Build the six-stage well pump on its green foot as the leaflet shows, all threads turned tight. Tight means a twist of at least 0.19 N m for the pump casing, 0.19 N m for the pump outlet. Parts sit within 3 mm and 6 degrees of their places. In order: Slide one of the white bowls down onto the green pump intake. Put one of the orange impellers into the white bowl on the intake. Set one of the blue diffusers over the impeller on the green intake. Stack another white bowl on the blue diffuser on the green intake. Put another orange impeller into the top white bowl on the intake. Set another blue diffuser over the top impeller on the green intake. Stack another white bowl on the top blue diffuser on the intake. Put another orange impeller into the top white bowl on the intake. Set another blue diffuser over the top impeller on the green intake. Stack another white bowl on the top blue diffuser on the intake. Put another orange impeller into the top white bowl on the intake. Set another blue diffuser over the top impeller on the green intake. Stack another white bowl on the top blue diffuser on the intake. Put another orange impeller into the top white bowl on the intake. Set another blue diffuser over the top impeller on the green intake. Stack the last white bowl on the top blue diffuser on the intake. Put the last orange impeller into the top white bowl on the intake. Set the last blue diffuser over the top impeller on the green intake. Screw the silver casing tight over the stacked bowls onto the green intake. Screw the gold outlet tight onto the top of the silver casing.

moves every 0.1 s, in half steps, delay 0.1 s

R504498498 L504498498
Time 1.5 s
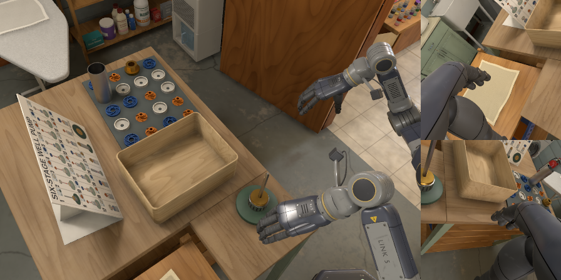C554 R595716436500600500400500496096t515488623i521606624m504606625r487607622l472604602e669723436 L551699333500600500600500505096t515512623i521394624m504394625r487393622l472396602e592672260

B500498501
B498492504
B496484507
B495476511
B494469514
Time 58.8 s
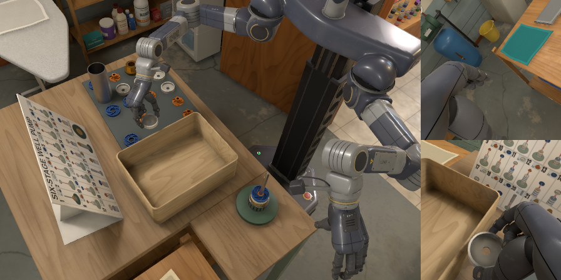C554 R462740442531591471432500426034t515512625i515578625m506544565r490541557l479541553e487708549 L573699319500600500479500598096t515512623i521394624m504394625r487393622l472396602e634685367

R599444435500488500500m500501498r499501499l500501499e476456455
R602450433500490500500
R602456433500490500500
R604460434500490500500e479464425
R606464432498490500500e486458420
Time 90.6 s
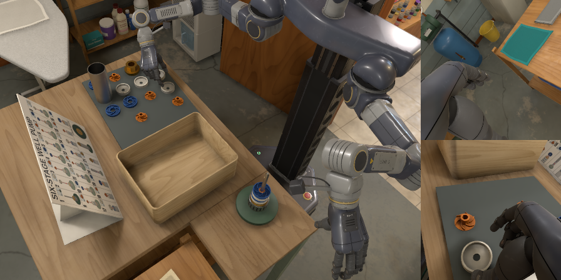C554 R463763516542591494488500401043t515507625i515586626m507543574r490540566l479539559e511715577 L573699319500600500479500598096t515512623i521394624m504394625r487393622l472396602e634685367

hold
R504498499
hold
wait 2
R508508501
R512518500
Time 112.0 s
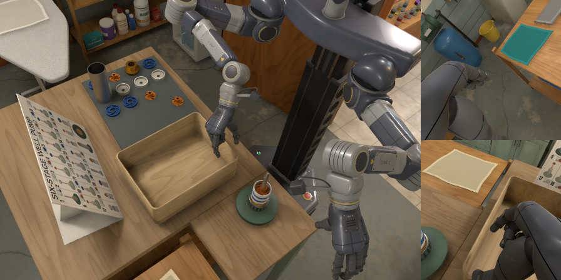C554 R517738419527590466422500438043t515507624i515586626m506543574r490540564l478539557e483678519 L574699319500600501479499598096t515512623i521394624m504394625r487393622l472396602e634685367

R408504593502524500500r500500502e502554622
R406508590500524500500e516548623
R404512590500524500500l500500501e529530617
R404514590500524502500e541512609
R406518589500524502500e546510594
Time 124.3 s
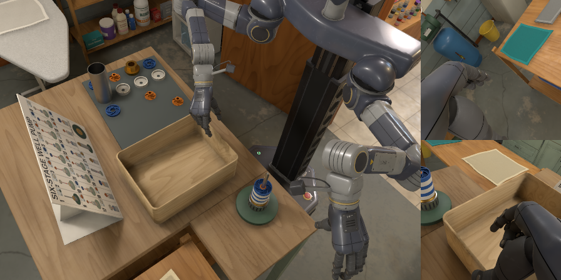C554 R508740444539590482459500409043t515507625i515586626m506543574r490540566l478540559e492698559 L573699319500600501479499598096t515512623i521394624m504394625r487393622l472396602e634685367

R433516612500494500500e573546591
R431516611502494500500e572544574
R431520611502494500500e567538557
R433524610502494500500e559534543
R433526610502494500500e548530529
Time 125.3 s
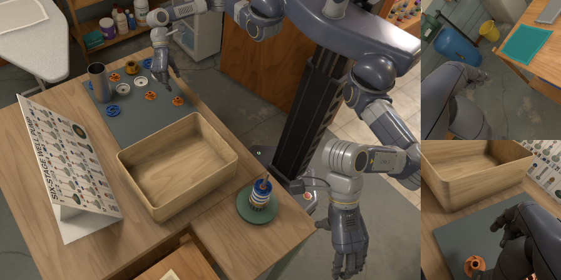C554 R471753504541590485467500406043t515507625i515586626m506543574r490540566l478539559e519715582 L573699319500600501479500598096t515512623i521394624m504394625r487393622l472396602e634685367

R438532603e482502489
R441532597502496500500e474498485
R451528580e473496483
R462522560e475496483
R476516540
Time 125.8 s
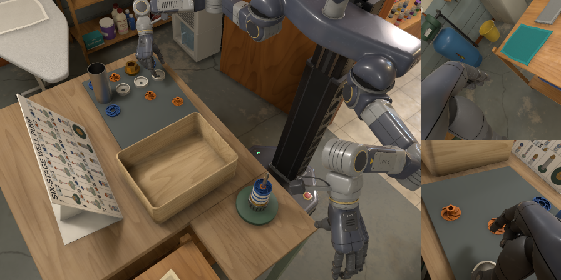C554 R455761530541590486470499405043t515507625i515586626m506543574r490540566l478539559e513715579 L573699320500600500479500598096t515512623i521394624m504394625r487393622l472396602e634685367

R487510524
R496502509
hold
R502498500
hold
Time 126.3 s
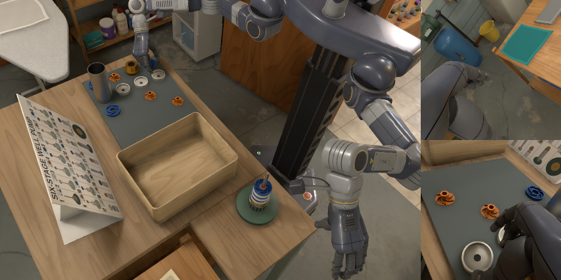C554 R452763534541590487470500405043t515507625i515586626m506543574r490540566l478539559e512715578 L573699319500600500479500598096t515512623i521394624m504394625r487393622l472396602e634685367

hold
hold
R502498498
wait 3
R509508498
R515516497
R514526499
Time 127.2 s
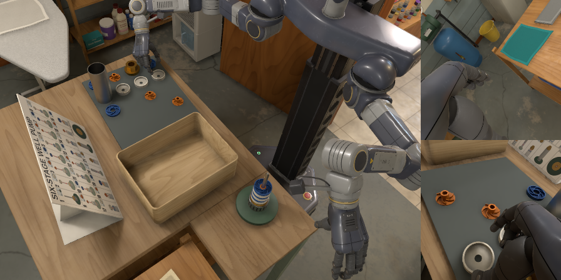C554 R453765534541590487470500405043t515507625i515586626m506543574r490540566l478539559e512715578 L573699319500600500479500598096t515512623i521394624m504394625r487393622l472396602e634685367

R512534500
R508536499
R504532501
R502524500e498502498
R504516501e498500500
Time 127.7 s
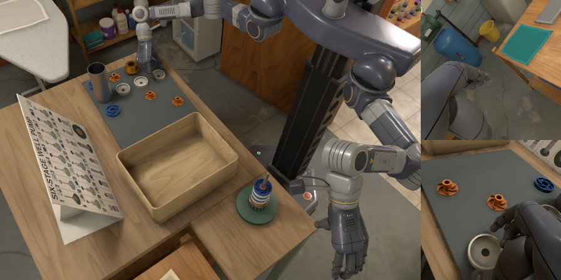C554 R455774534541590487470500405043t515507625i515586626m506543574r490540566l478539559e514720578 L573699319500600500479500598096t515512623i521394624m504394625r487393622l472396602e634685367

R502506500
hold
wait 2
R502500500t500507500i500492500
R502502500t500511500i500489500
Rt500510500i500490500
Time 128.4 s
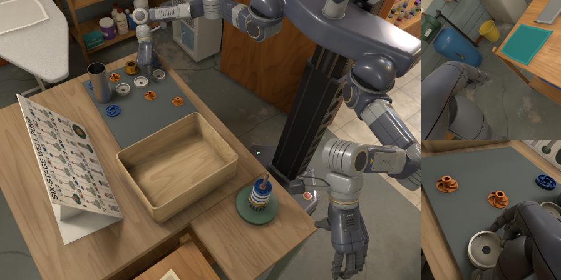C554 R455775534541590487470500405041t515508625i515584626m506543574r490540566l478539559e514720577 L573699319500600500479500598096t515512623i521394624m504394625r487393622l472396602e634685367

R502498498t500504500i500499500
R505490495t500502500i501496500
R510478488t500506500i501491499m500500498r500500497l501500498
R521464473t500509499i501487498m500500497
R533454455500502500500t501511499i501489498m500500497r500500497l501500497
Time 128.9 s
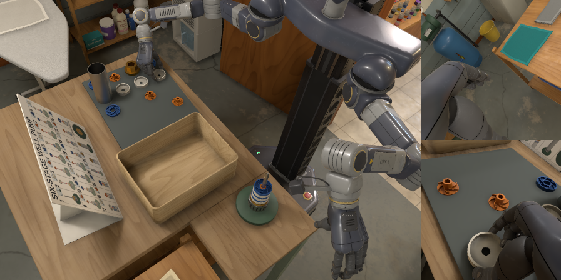C554 R456773532541590487470500405035t515511625i515578626m506543573r490540565l479539559e515720578 L573699319500600500479500598096t515512623i521394624m504394625r487393622l472396602e634685367

R545450431t501513498i501488498m500500497r500500497e523486518
R556448415500502500500m500500497r500500497l500500498
R562450406500504500500m500500497r500500497l500500498
R565454400m500500497r500500497l500501498e509492508
R567456399498504500500e499486504
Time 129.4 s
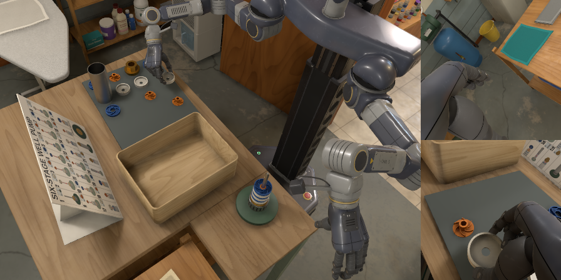C554 R470759510540591487468500405034t515511624i515577625m506544568r490540560l479540554e521717583 L573699319500600500479500598096t515512623i521394624m504394625r487393622l472396602e634685367

R567456401498504500500m500500497r500501497l500501498e487488495
R565458400500504500500e475484491
R566460398500504500500e462478483
R567460399498504500500m500501498r499501499l500501499e454474475
R567460399498506500500e443468465
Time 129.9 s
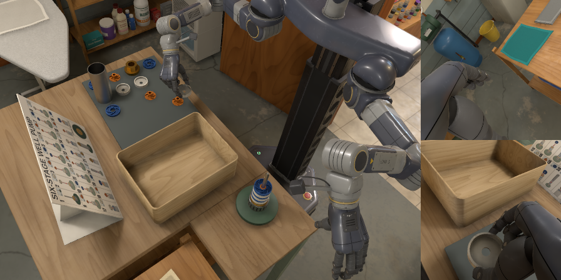C554 R486749484540591486465501406034t515511624i515577625m506544565r490541557l479541552e516713581 L573699319500600500479500598096t515512623i521394624m504394625r487393622l472396602e634685367

R565462398e433460455
R566462398498506500500r500501499l500500499e426450438
R567462399e424444425
R567462400498506500500e427438409
R565462400e432440394
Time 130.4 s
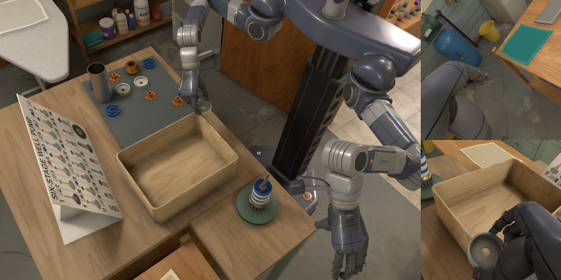C554 R506738453539591484461500408035t515511624i515577625m506545563r490542556l478542551e493696562 L573699319500600500479500598096t515512623i521394624m504394625r487393622l472396602e634685367

R567462399500506498500e439440379
R567462399500506498500e453440369
R567462399498506500500e466462364
R567464399e479484358
R565466398500504500500
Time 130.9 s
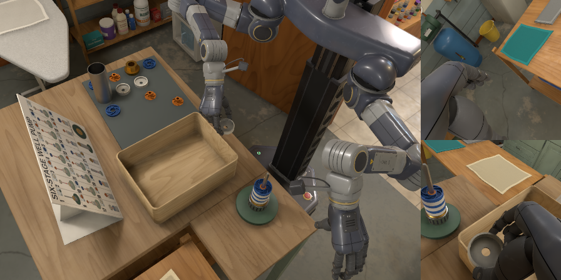C554 R524727424538591482457500410035t515511624i515577625m506545563r490542556l478542551e482683525 L574699319500600500479500598096t515512623i521394624m504394625r487393622l472396602e634685367

R567470399500506500500
R567472399e524472368
R567478402498504500500e535478378
R561484410e540488391
R550494426e538498413
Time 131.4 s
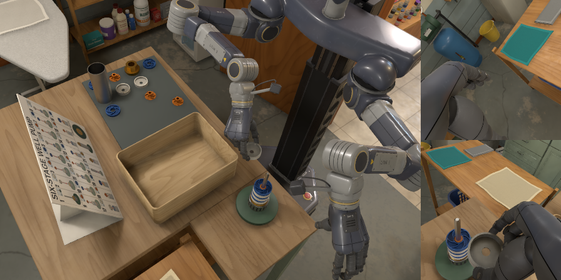C554 R542720396538591481454501411035t515511624i515577625m506545563r490542556l478542551e489677490 L574699319500600501479500598096t515512623i521394624m504394625r487393622l472396602e634685367

R537504444e532502437
R523506466
R513506484
R505504495
hold
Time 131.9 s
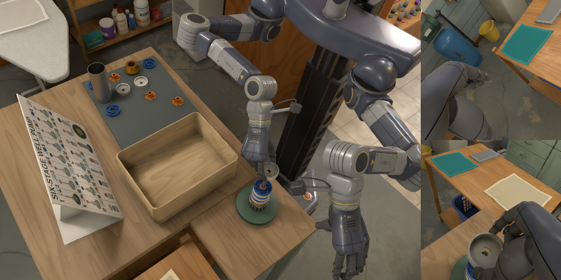C554 R550721384538591481454500411035t515511624i515577625m506545563r490542556l478542551e494678480 L574699319500600501479499598096t515512623i521394624m504394625r487393622l472396602e634685367

hold
hold
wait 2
R499498506
R499498508
hold
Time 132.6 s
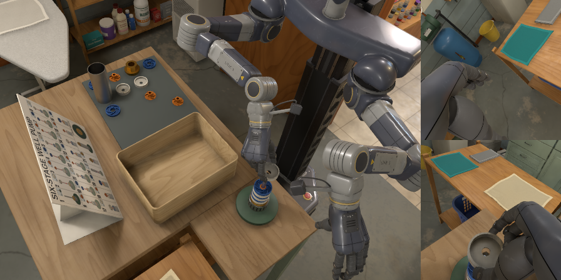C554 R550721384538590480453500412035t515511624i515577625m506545563r490542556l478542551e494678480 L574699319500600501479499598096t515512623i521394624m504394625r487393622l472396602e634685367

hold
hold
R500506502
R500512502
R502514502
R502516502
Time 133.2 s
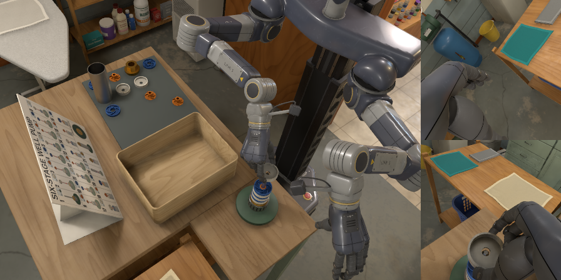C554 R550724384538590480453500412035t515511624i515577625m506545563r490542556l478542551e494679480 L574699319500600501479499598096t515512623i521394624m504394625r487393622l472396602e634685367

R499524504
R499534504
R499548504e499522494
R501558504e499522494
R501556504
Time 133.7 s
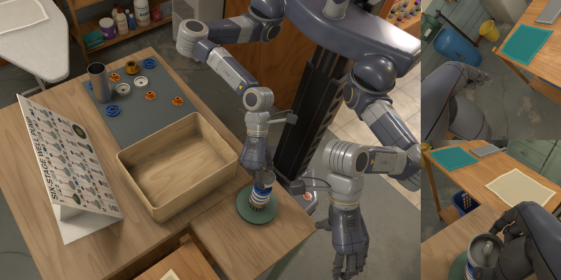C554 R550735384538591481453500412035t515511624i515577625m506545563r490542556l478542551e493684479 L574699319500600501479499598096t515512623i521394624m504394625r487393622l472396602e634685367

R502546502
R500532502
R499520504
R499510504
hold
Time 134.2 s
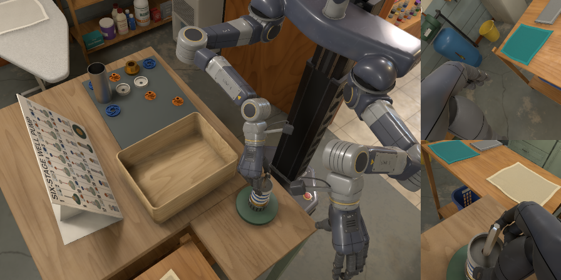C554 R550743384538590480454500411035t515511624i515577625m506545563r490542556l478542551e493689479 L574699319500600501479499598096t515512623i521394624m504394625r487393622l472396602e634685367

hold
R500498502t500506500i501494500
R500496502t499500500i500499500
R499494504t500498500i500501500
R497490506t500497500i500503500
R490482512t500497500i500504500
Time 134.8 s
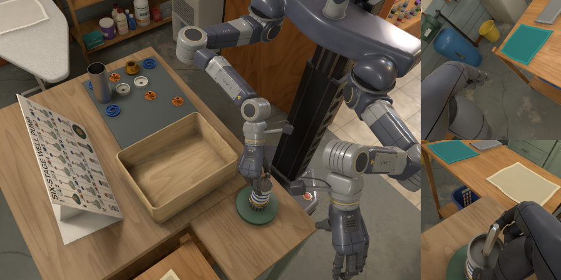C554 R549742384538590480453500412038t515508624i515579625m506545563r490542556l478542551e492689479 L574699319500600501479499598096t515512623i521394624m504394625r487393622l472396602e634685367

R480478523t500495500i500508500m500499503r500499502l500499501e487480526
R464480542t500499500i500506500m500500506r500497503l501497503
R448486560500498500500m500500506r500498506l501498505
R438490580500496500500t500502500m500500506r500499504e460496596
R433496598500496500500m500499505r500500503e465496612
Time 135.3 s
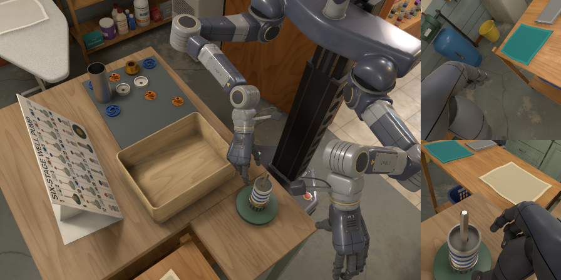C554 R538738397538591481455500411044t515506624i515586626m506544570r490540561l478539555e485685495 L574699319500600501479499598096t515512623i521394624m504394625r487393622l472396602e634685367

R432500605500494500500m500500504r500500502l500501503e473500625
R436502606500492500500r500500502e484504631
R436504606500492500500m500500501r500500502l500500502e495514637
R436506606500492500500r500500502e510520636
R435506608500492498500r500500502l501500501e524526637
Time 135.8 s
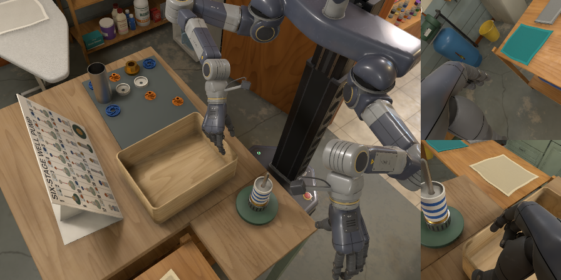C554 R520739425539591483460499408043t515507624i515586626m506544574r490540564l478540558e482687533 L574699319500600501479499598096t515512623i521394624m504394625r487393622l472396602e634685367

R435506608502492498500l501500501
R435504608502492500500
R437506608500492502500l500499501
R437508608500492500500e563546597
R435508608502492500500e562538574
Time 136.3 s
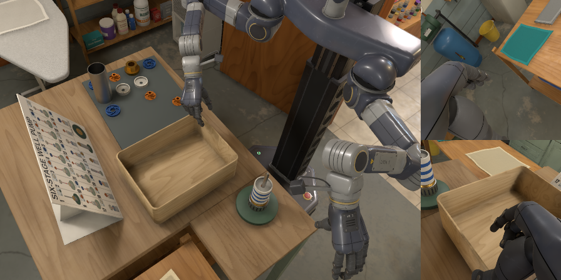C554 R502741455540590485466499406043t515507624i515586626m506543574r490540566l479539560e496699566 L573699319500600501479499598096t515512623i521394624m504394625r487393622l472396602e634685367

R436508606502492500500e560538562
R436512606502492500500e556536549
R436520606502492500500e548528537
R438528605502492500500e540524528
R441540597502494500500e531526518
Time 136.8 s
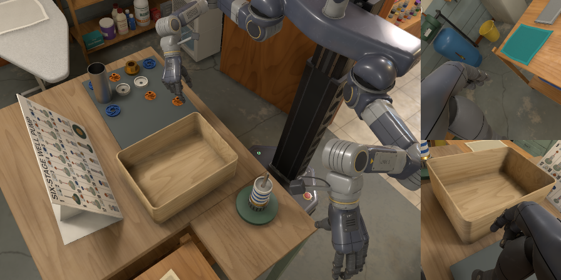C554 R484745484541590488473500404043t515507624i515586626m506543574r490540566l478539560e512709579 L573699319500600501479500598096t515512623i521394624m504394625r487393622l472396602e634685367

R450548586502494500500e523526510
R464556563e514526503
R479556537e507524497
R490544519e503518496
R499528508e502512498
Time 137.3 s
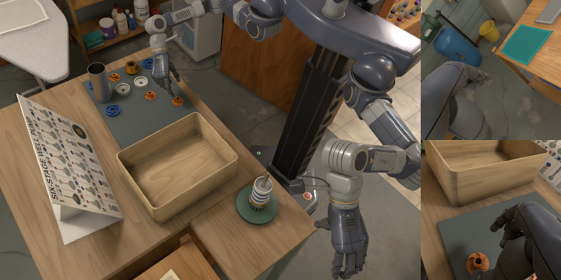C554 R475759499542590489475500403043t515507624i515586626m506543574r490540566l478539560e516716580 L573699319500600500479500598096t515512623i521394624m504394625r487393622l472396602e634685367

R502512502
hold
hold
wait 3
R502498498
hold
